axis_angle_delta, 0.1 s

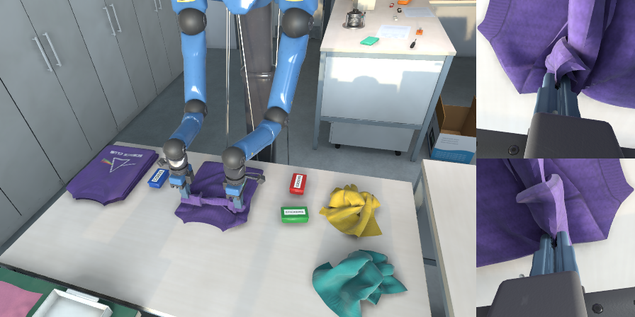R 569 -112 856, 0 0 -100, 100 0 0, 5. L 567 105 855, -1 0 -100, -100 0 1, 4. Base. Camera 1296 421 1713, -72 -30 -63, -32 94 -8

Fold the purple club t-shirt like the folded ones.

right position: -1.0 0.0 0.0; rotation: 0.08 0.99 -0.11 0.1; gripper: 0.0
left position: -1.1 0.0 0.1; rotation: -0.04 0.98 -0.22 0.1; gripper: 0.5
base: 1.1 0.0 0.0
